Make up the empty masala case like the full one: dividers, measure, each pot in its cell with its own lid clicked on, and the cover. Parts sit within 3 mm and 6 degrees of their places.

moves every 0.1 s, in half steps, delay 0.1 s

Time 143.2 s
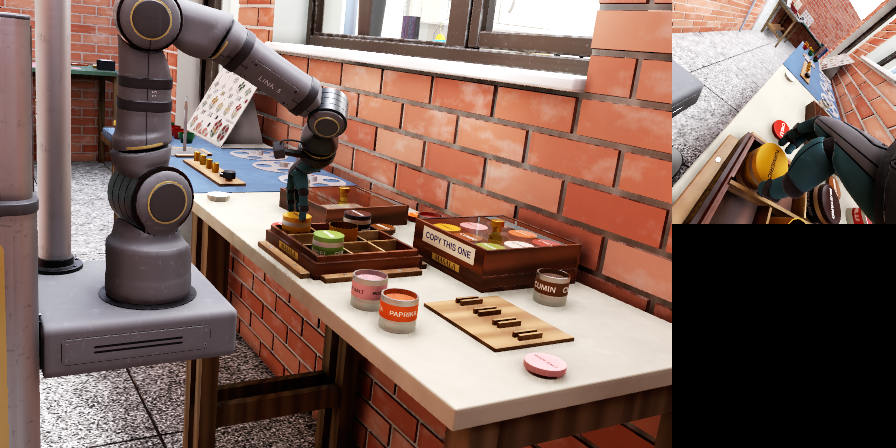C514 R490575566501600500472500596055t512504605i518572606m503571606e433500511

R484464566501536502500
R479480585501546502500
R476494595501550502500t500501500
R476508598501552502500
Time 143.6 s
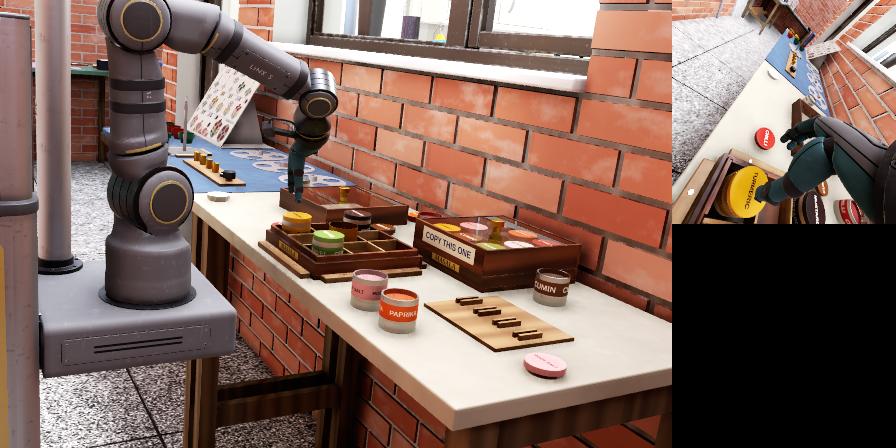C514 R488570574501600500488500599063t512501605i518577606m503576606e431500509

R475524593501552502500
R480544577501548502500
R486560555503540500500
R494558532502526499500
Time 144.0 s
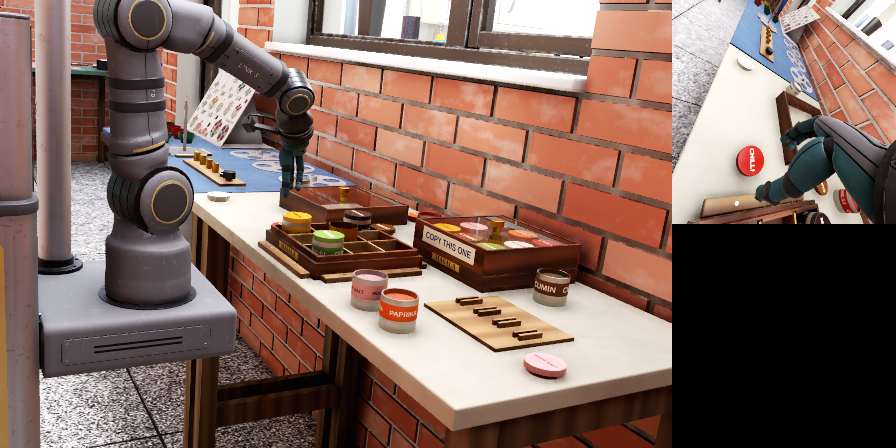C514 R484573588500600499516501599062t512502605i518577606m503576606e430500511

R496548515502514499500
R499528506
R500514500
hold
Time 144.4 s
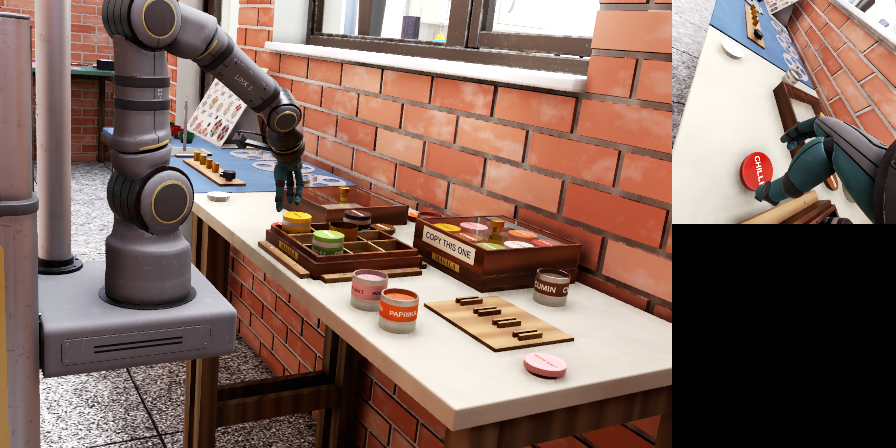C514 R483581593500600500527500596062t512502605i518577606m503576606e432499514

hold
hold
R504522499
R504544499
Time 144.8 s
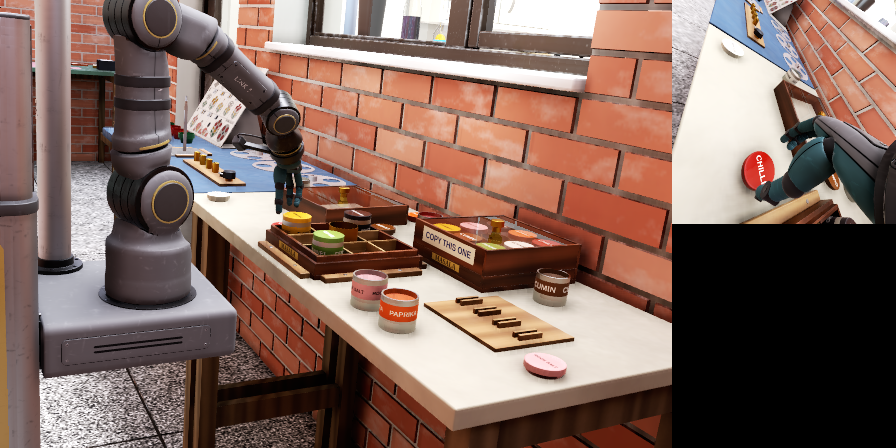C514 R483581593500600500527500596062t512502605i518577606m503576606e432499514

R504560499
R504558499
R504542499
hold
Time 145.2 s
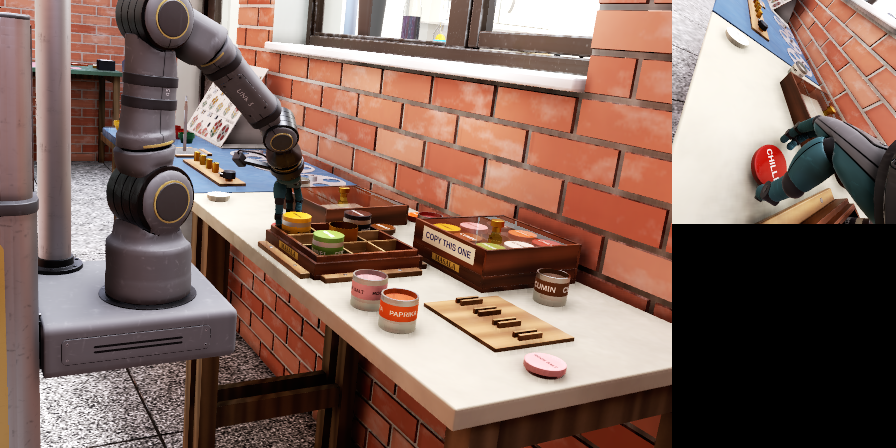C514 R483590593500600500527500596062t512502605i518577606m503576606e436499517

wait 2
R500500500
hold
Rt500504500i499496500m501495500
hold
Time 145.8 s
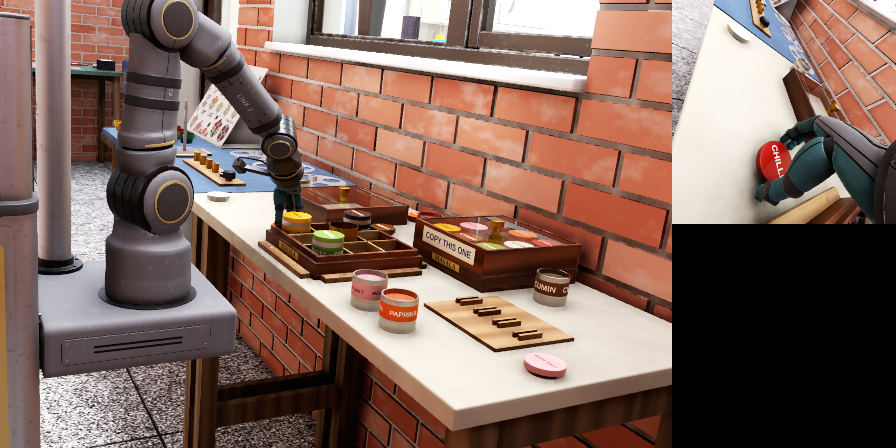C514 R483592593500600500527500596062t512502605i518577606m503576606e437499519

Rt500504500i500496500m500495500
Rt500504500i500496500m500495500
Rt500504500i500496500m500495500
Rt500504500i500496500m500495500
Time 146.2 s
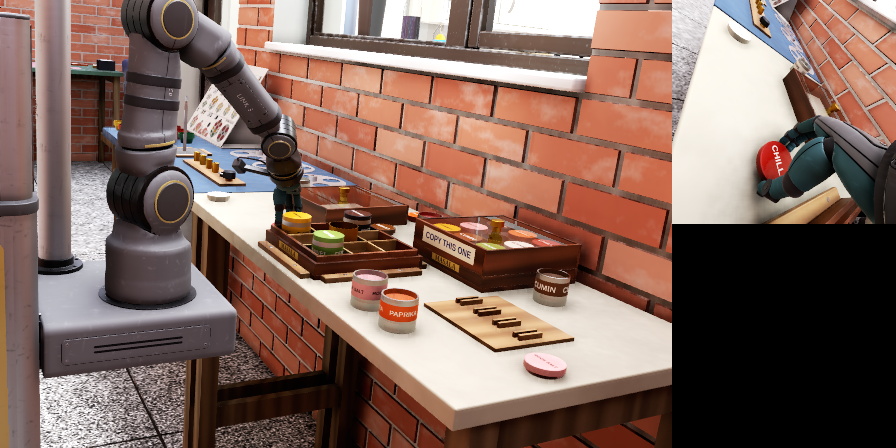C514 R483592593500600500527500596052t513506605i518572605m503570606e437499519

Rt500504500i500495500m500495500
Rt500499500m500500499
Rt500504500i500498500m500498499
Rt501516499i500492499m500495499
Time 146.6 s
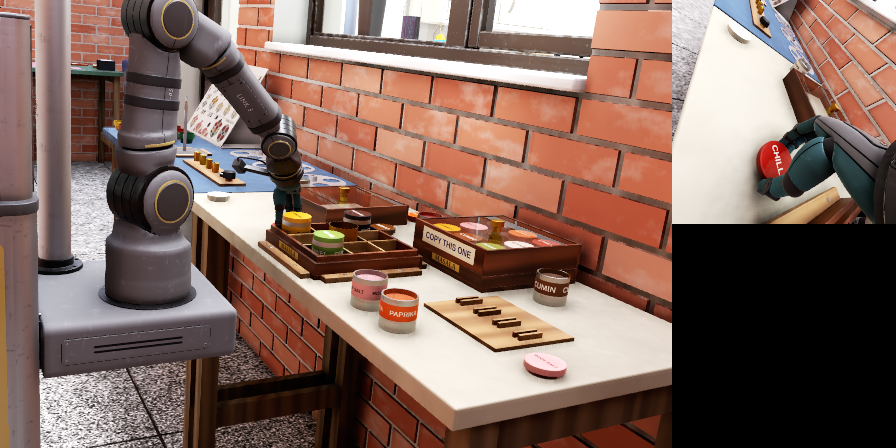C514 R483592593500600500527500596048t513507605i518568606m503567606e437499519

Rt502527495i500486497m500491498
Rt502529494i499483497m500490498
R502494499t502529493i499482496m500489497
R502484499m501488497
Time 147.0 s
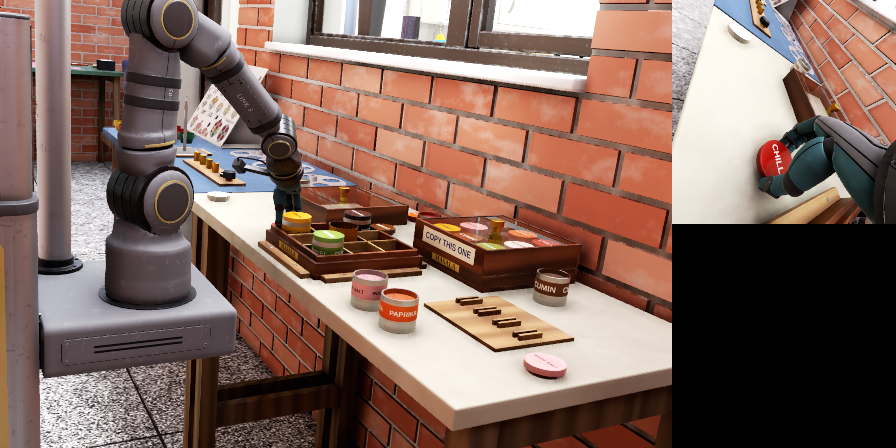C514 R483592593500600500527500596044t513510605i518567605m503566605e437499519

R504466499500502500500
R508444501500506500500
R522422503500512500500
R548406507498518501500
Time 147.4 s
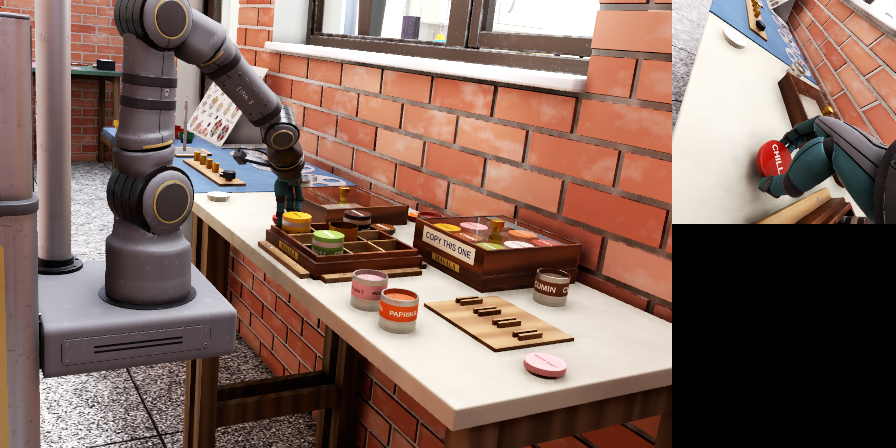C514 R484586593500600500529500596044t513510605i518567605m504566605e435499517

R575404514498520501500
R603416518498522501500
R621436522500522500500
R635456524500524500500
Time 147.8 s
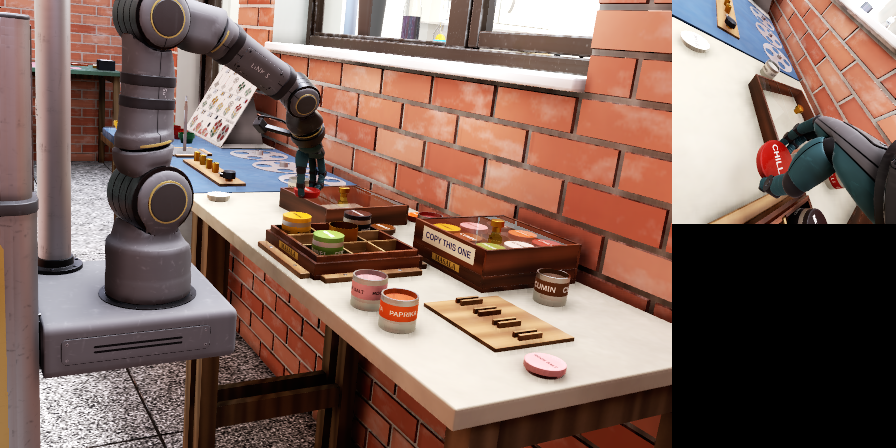C514 R495572595499600500539501592044t513510605i518567605m504566605e435499517

R641472525502524499500
R645484527502524499500
R645494527502524499500
R645500527502524499500
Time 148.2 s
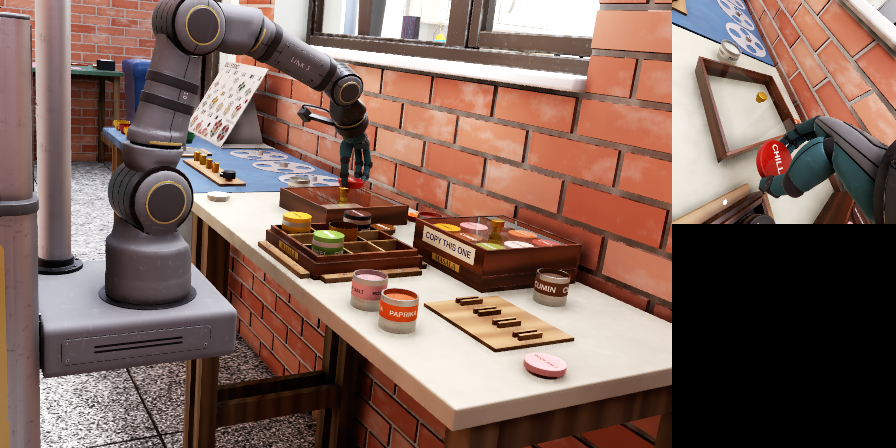C514 R517567599499600500550501586044t513510605i518567605m504566605e446501526

R645504527500522497500
R642508527500522497500
R635512524500522497500
R624518523502520499500
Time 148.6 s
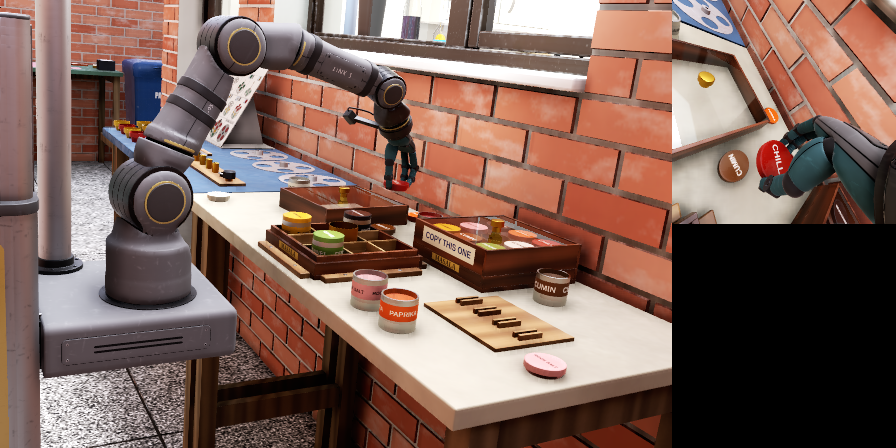C514 R540568604499600499561501579044t513510605i518567605m504566605e461507536

R600526518502516499500
R570534513
R542534509
R520526503
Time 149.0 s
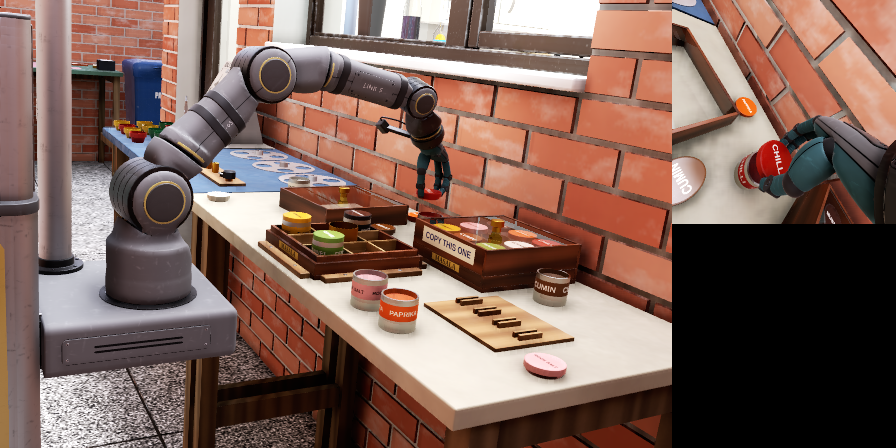C514 R555572606499600499567501574044t513510605i518567605m504566605e473517544

R508516501
Rt500528494i500482497m500489498
hold
hold
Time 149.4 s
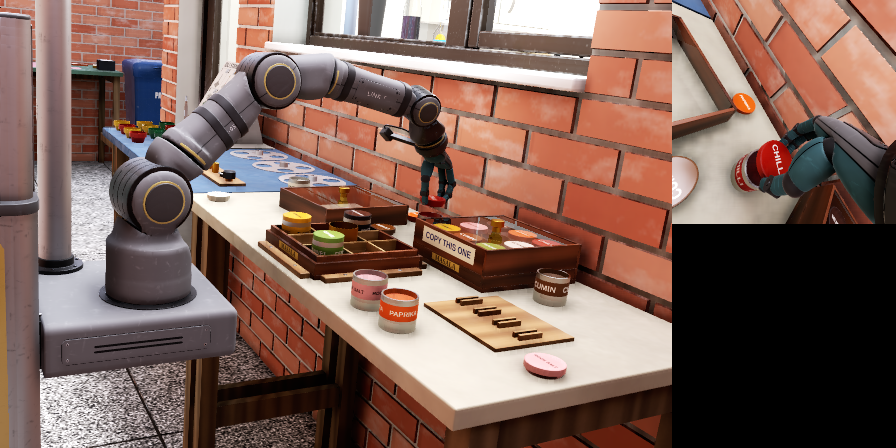C514 R557575607500600500567500574044t512510605i518567605m503566605e475520545

hold
R499510498
R499522498t503528493
R499530498
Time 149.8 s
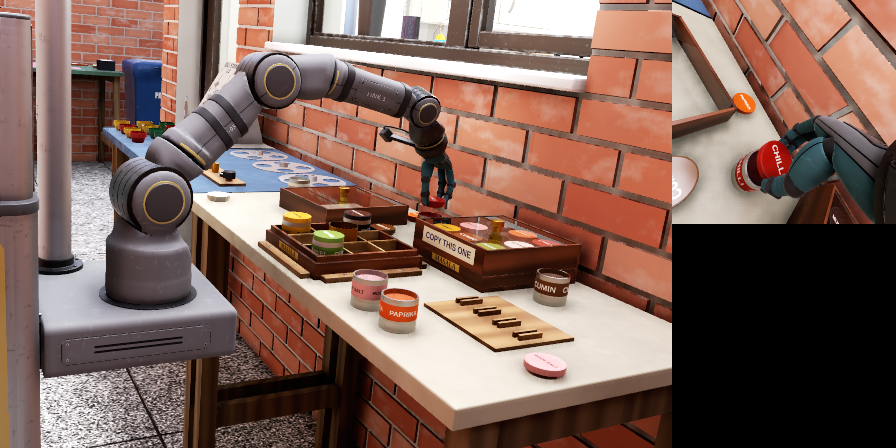C514 R557576607500600500567500574044t511510604i519567605m503566606e475520545

R500530500
R500526500
R500520500t504528494
hold
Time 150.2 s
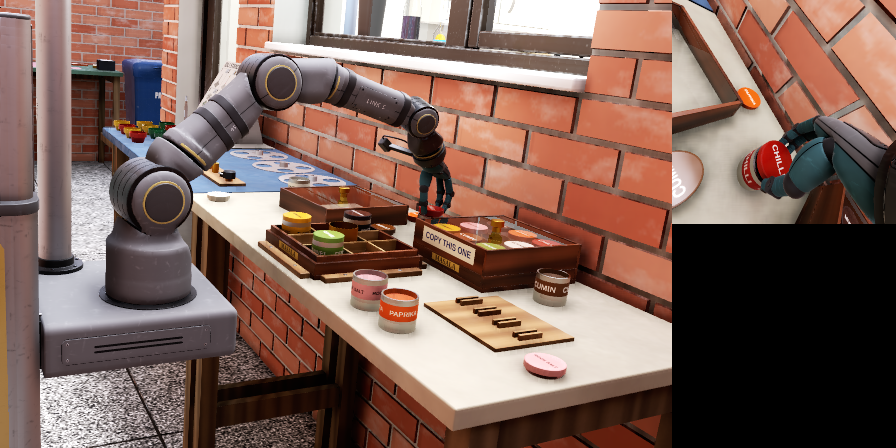C514 R557580607500600500567500574044t511510604i519567605m503566606e475520545

hold
hold
hold
R502506499
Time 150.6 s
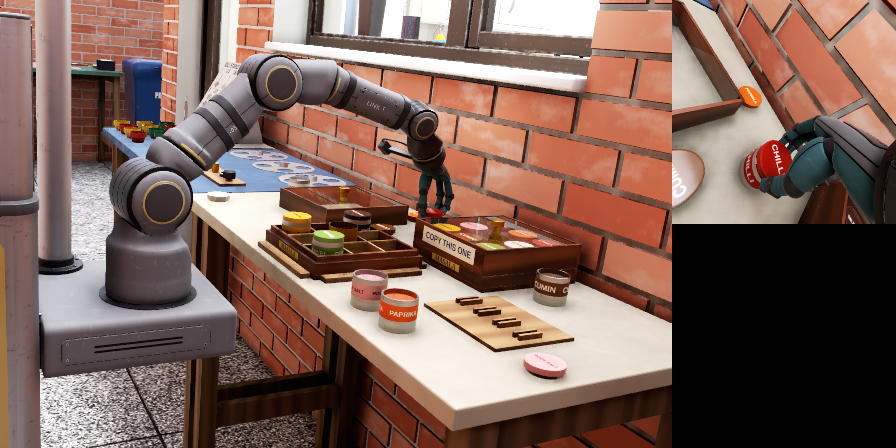C514 R557581607500600500567500574044t512510604i519567605m503566606e476520545

R502512499
R502516499
R502518499
R502518499
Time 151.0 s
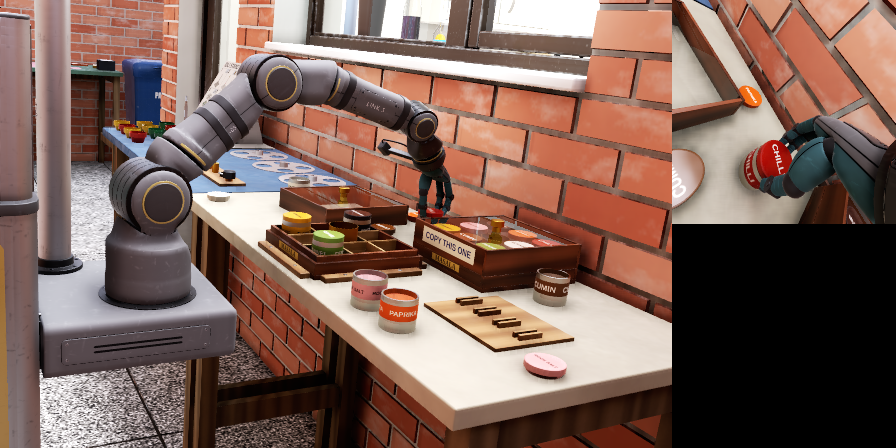C514 R557582607500600500567499574044t512510604i519567605m503566605e476520545

hold
hold
R500520500
R500524500
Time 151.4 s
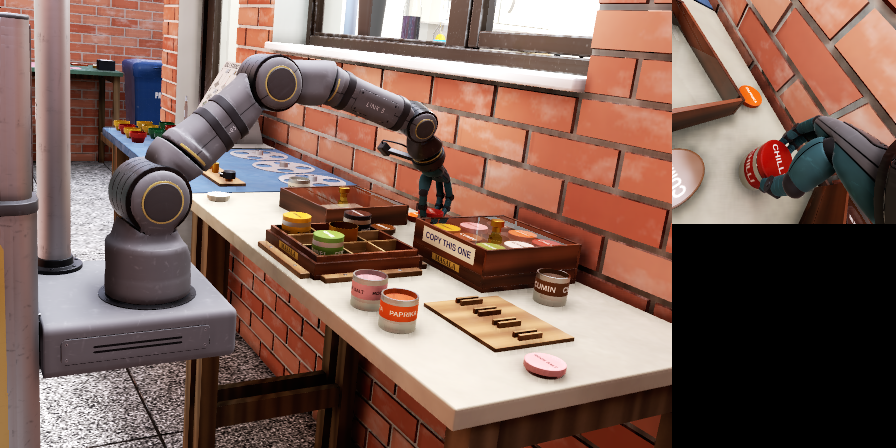C514 R557582607500600500567499574044t512510604i519567605m503566605e476520545

hold
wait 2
R502510499
R502496499
R502488499
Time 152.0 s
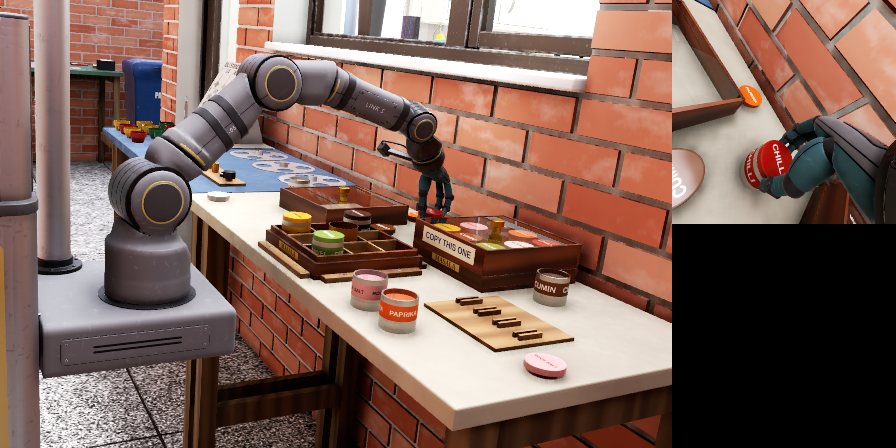C514 R557582607500600500567499574044t512510604i519567605m503566605e476520545

R500476497
R499454496500498500500
R494432489500494500500
R487416470500488500500
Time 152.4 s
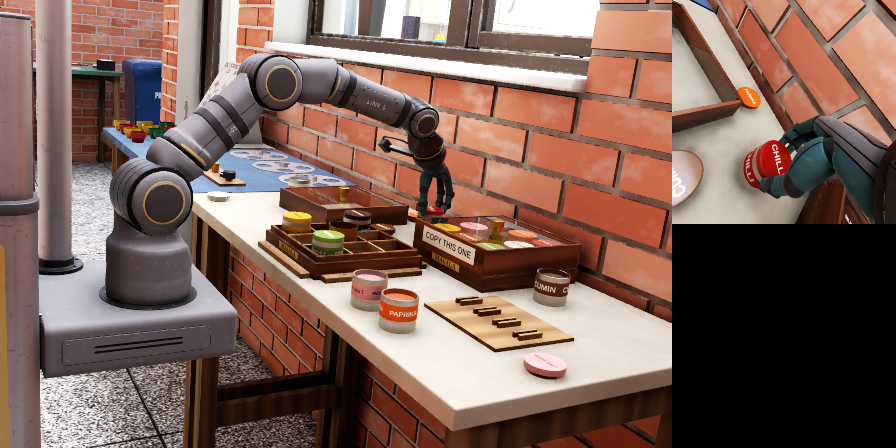C514 R557578607500600500567500574044t512510604i519567605m503566606e475519544

R475410443500484500500
R465418416500482500500
R456434393500480500500
R449456381500480500500
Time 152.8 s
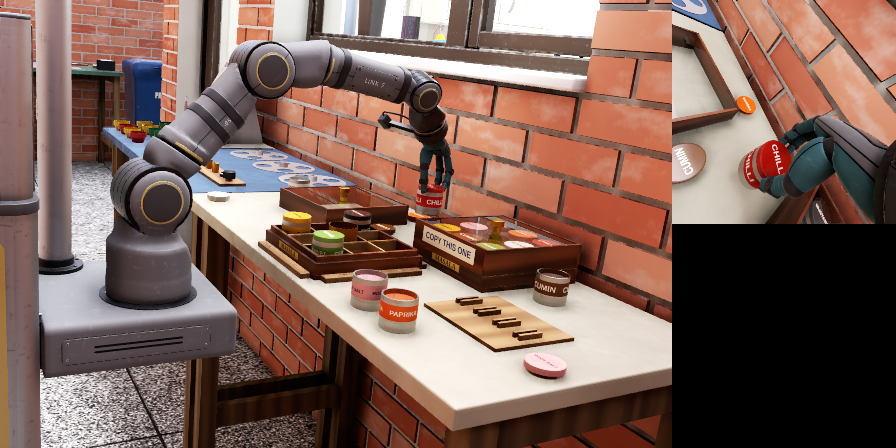C514 R553565598500600500561500580044t513510604i519567605m503566606e470512536

R446474373500478500500
R445488372498478501500
R443496370498478501500
R445504372500480503500
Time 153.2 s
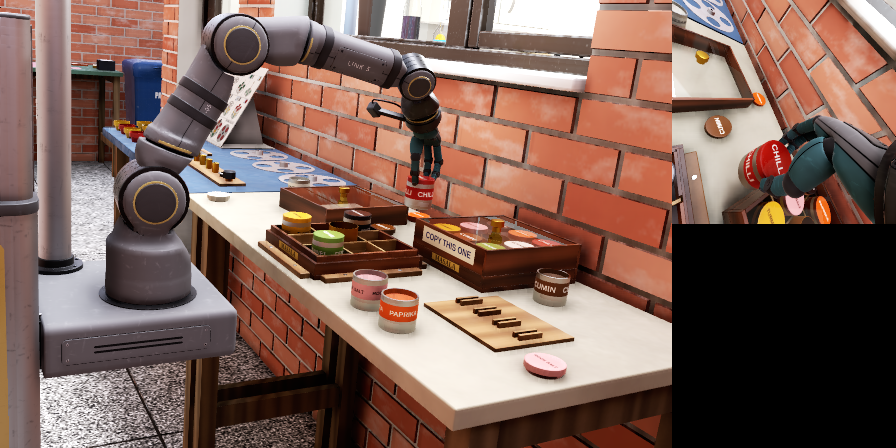C514 R546560581501600500552499585044t513510604i519567605m503566606e462505528

R446510373500480503500
R451520384500482503500
R458528399498484501500
R469538428498488501500
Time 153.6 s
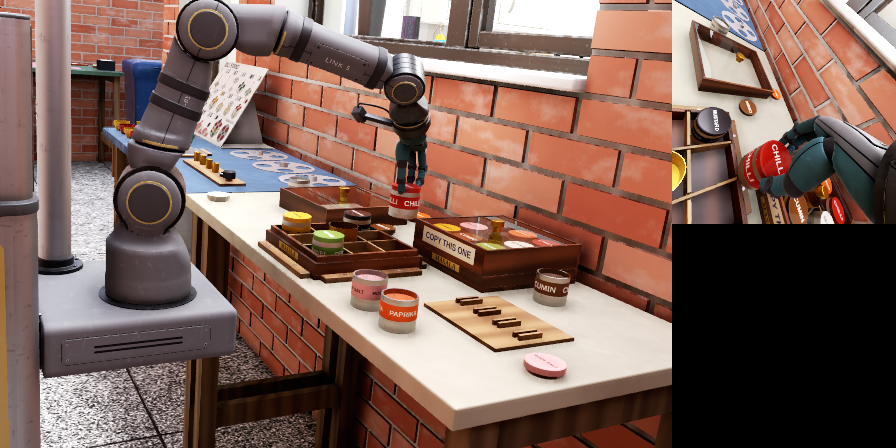C514 R536562559500600500542500591044t513510604i519567605m503566606e452501520

R481542454
R491536477
R497526490
hold
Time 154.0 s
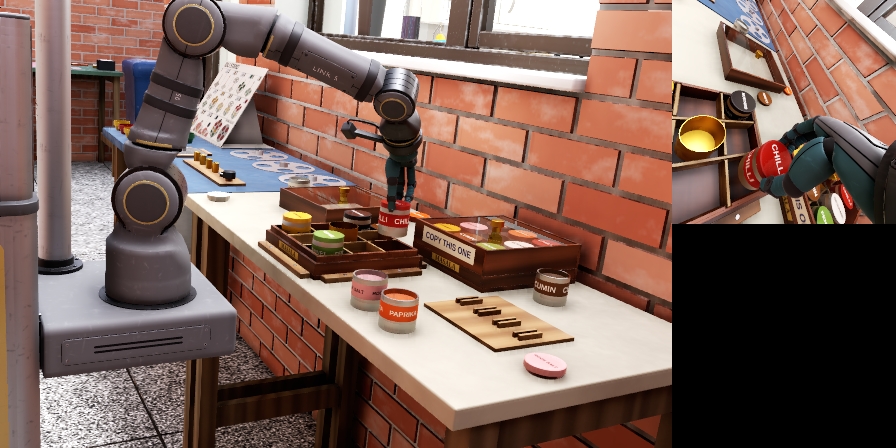C514 R533568552500600500538500593044t513510604i519567605m503566606e450501519

hold
hold
hold
R503518500502502496500
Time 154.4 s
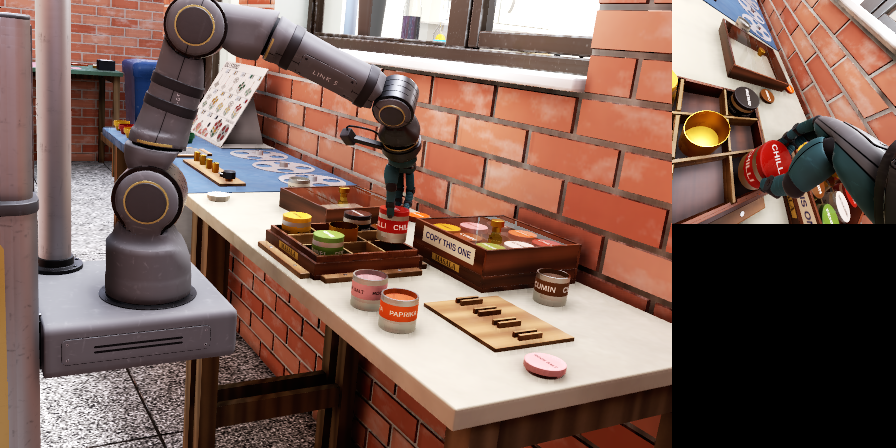C514 R533569551500600500538500593044t513510604i519567605m503566606e451501519

R503538500504504495500
R501552502
R501554502502502496500
R500542500
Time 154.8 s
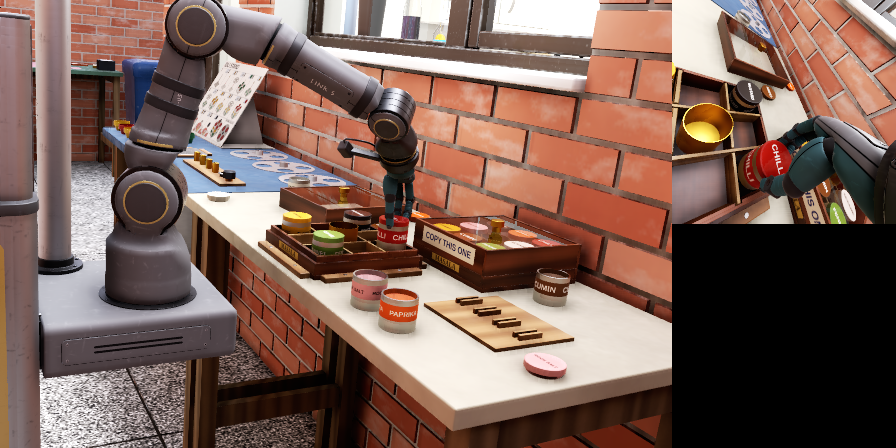C514 R533576551502600501539498592044t513510604i519567605m503566606e452501519

R500528500
R500514500
hold
hold
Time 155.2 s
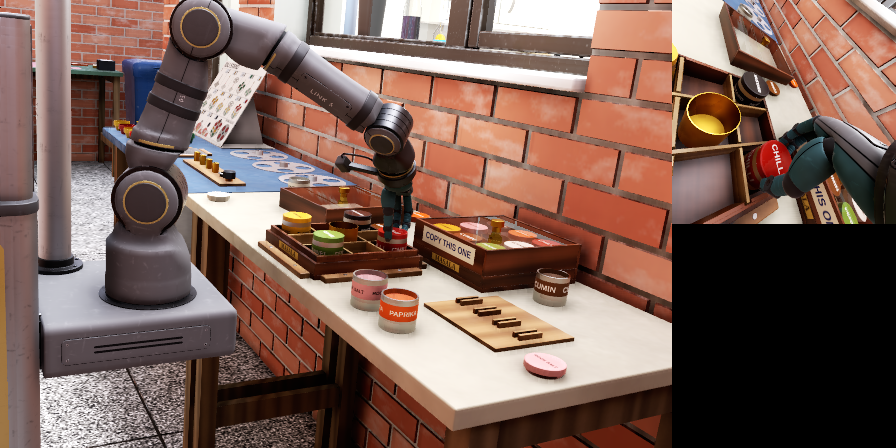C514 R533579551503600501539498592044t513510604i519567605m503566606e453501519

hold
R502500499t501515498i499491499m500494499
Rt501500500i500499500m500499500
R502498499t500499500i500501500m500501500
R500496500t500499500i500502500m500502500
R500488500t500499500i500502500m500502500
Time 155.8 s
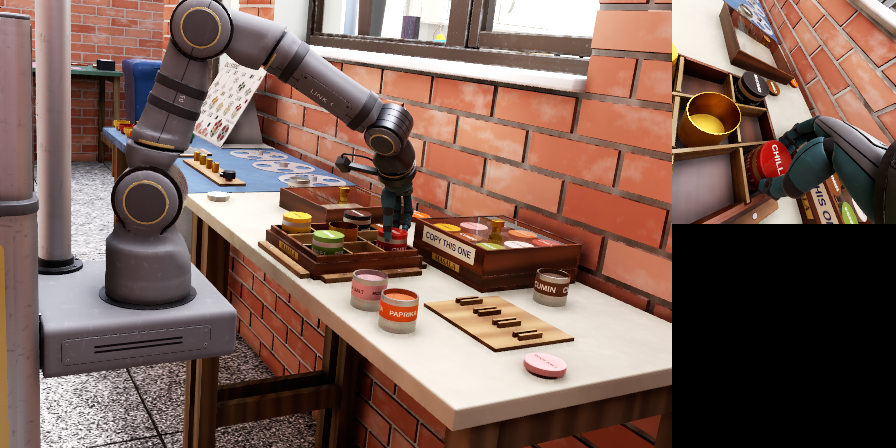C514 R533579551503600501539498592048t513507604i519568605m503567606e453501519

R502478499t500498500i500503500m500503500
R506462491500504500500t500493500i500508500m500508500
R512452476500512500500t500494500i499507500m500508500
R523456448500524500500t500496500i499504500
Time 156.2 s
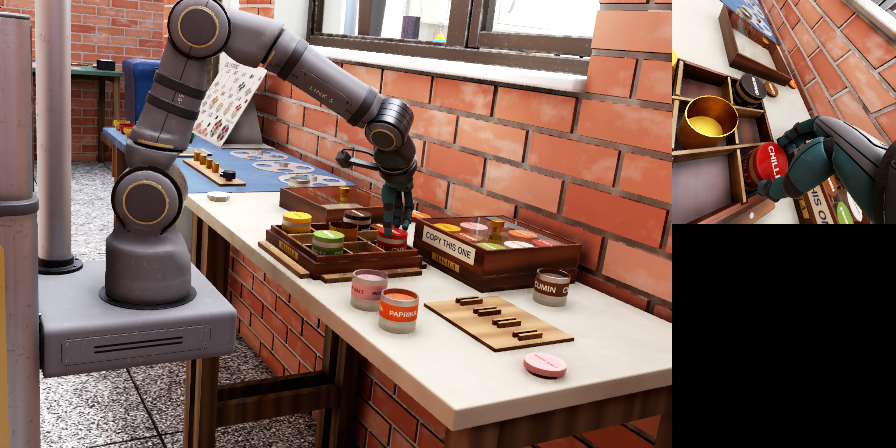C514 R533577551503600501540498592054t513505604i519573606m503571606e452501519

R535468419498534501500t500499500
R545480397500542503500m501501499
R552488382500548503500t500501500
R554492375501550502500
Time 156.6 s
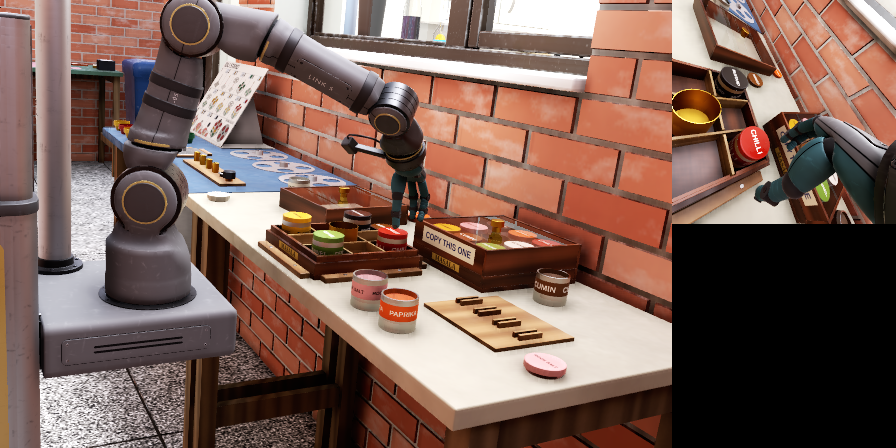C514 R538571541503600500553498585063t513501604i518577606m503576606e451501518

R555496372500552500500
R555498372500552500500
R556498374498552501500
R556498374498552501500
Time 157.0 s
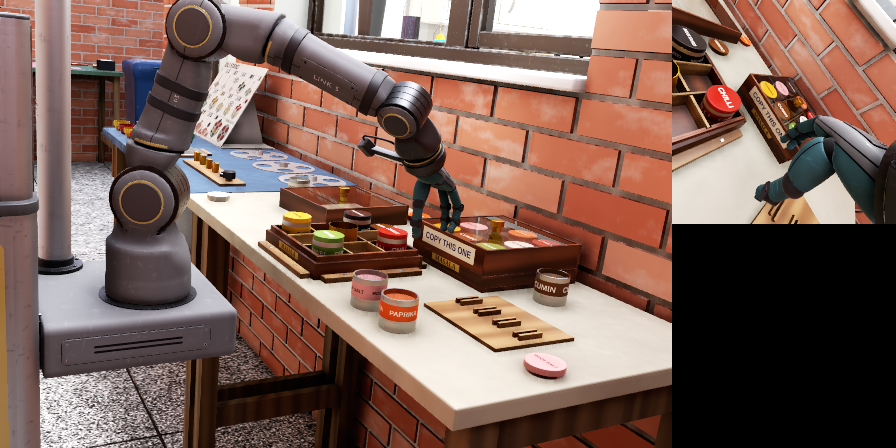C514 R546570521502600500575499567062t513502604i518577606m504577605e454502516

R556500374498552501500
R555500372500552500500
R553502373500552500500
R553504373500552500500
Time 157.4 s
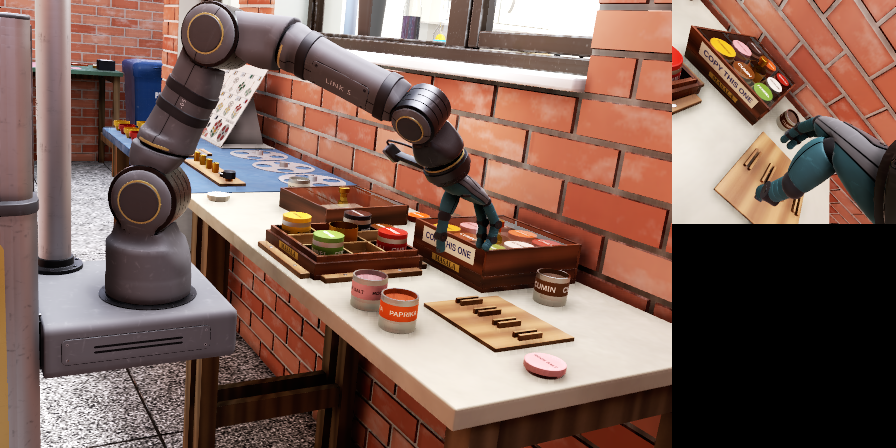C514 R555570501501600500590500543062t513502604i518577606m504577605e461504513

R554506375500552500500e561534485
R554510375500550500500
R554514375500550500500
R555520377500550500500
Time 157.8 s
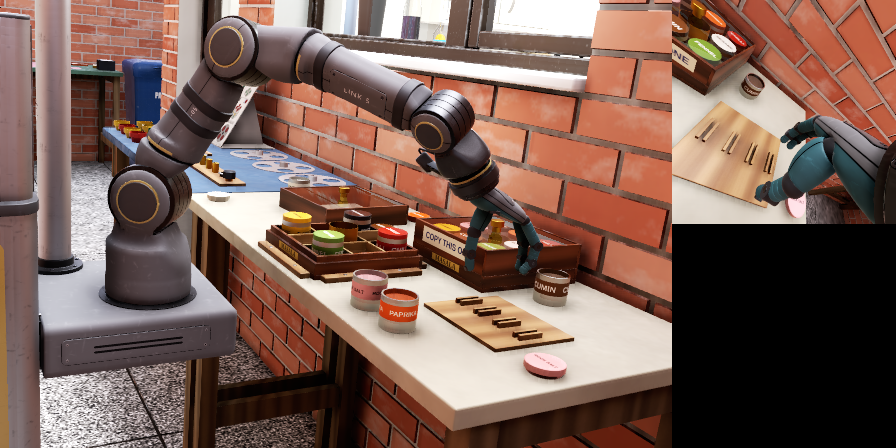C514 R563571481500600500599500516062t513502604i518577606m504577605e470509510

R552528382499550498500
R546540398499544498500
R536550418499536498500
R523548448
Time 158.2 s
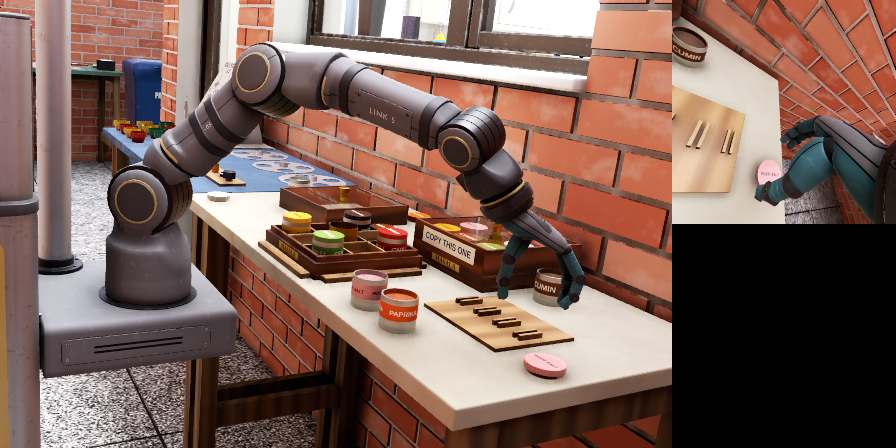C514 R572575460500600500599501487062t513502604i518577606m504577605e483521504

R511538472500512500500
R506522491
hold
hold
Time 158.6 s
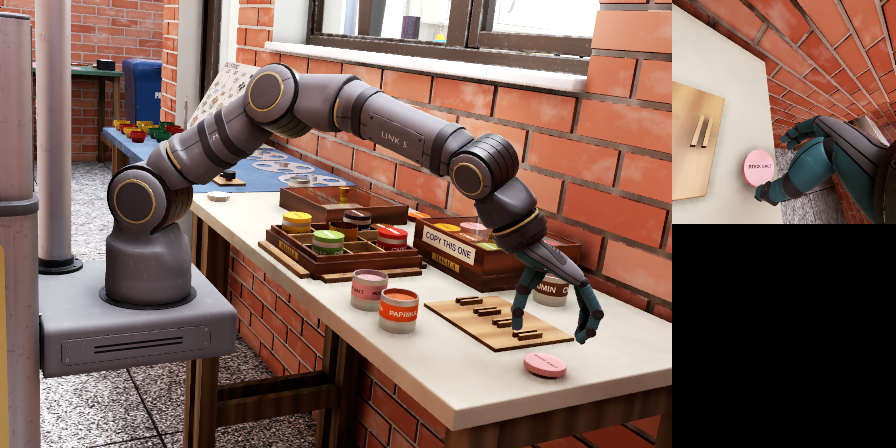C514 R574581455499600501598501479062t513502604i518577606m504577605e485524503

hold
R503522500499500498500
R506544498
R506560498
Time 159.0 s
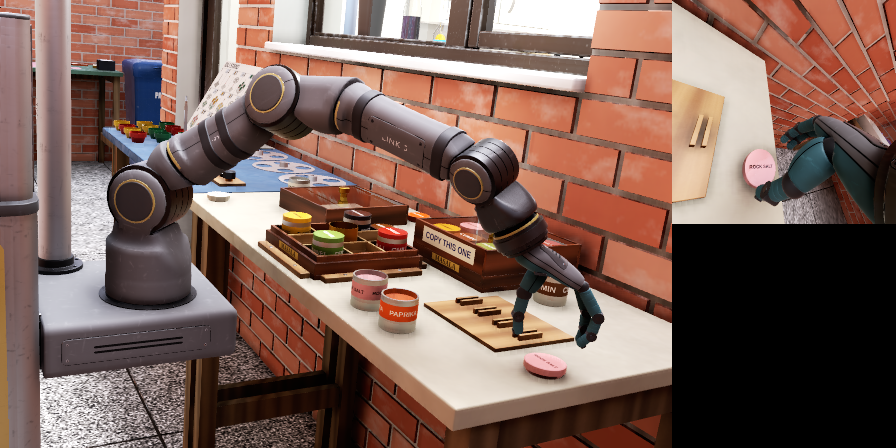C514 R575583455500600500598500479062t513502604i518577606m504577605e485524503

R504560499
R501542502
hold
R500508500
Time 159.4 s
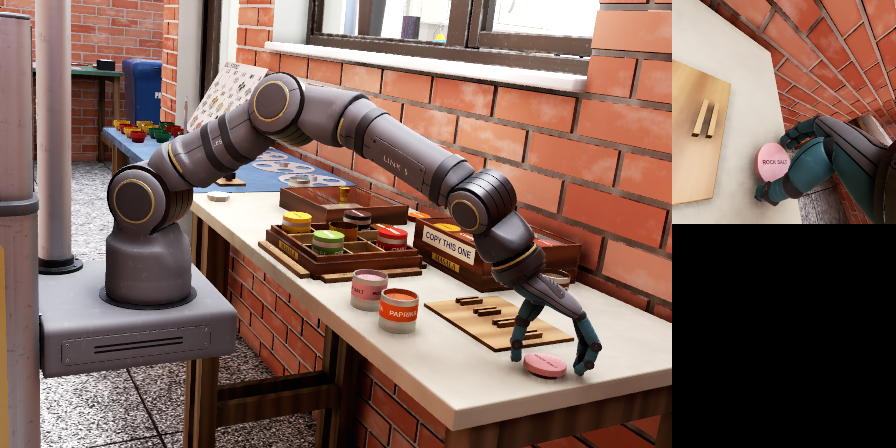C514 R575591455500600500598500479062t513502604i518577606m504577605e487526502

R500502500
hold
hold
Rt500505500i500496500m500495500
hold
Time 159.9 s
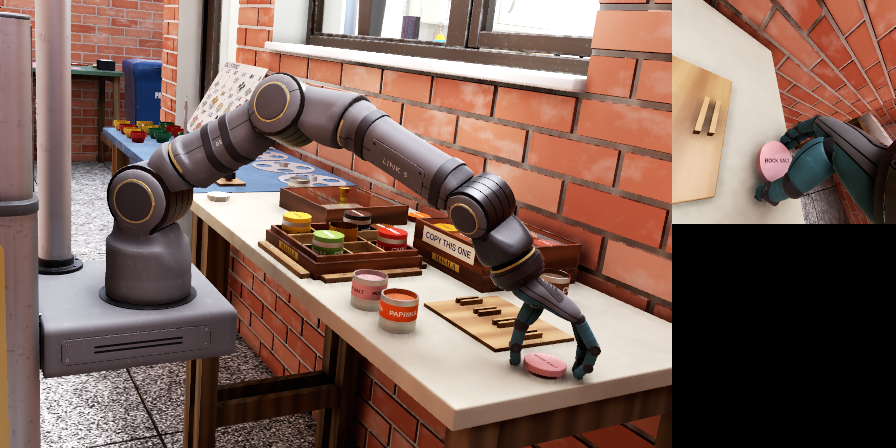C514 R575592455500600500598500479062t513502604i518577606m504577605e487527502

Rt500505500i500496500m500495500
Rt500505500i500496500m500495500
Rt500505500i500496500m500495500
Rt500504500i500496500m500495500
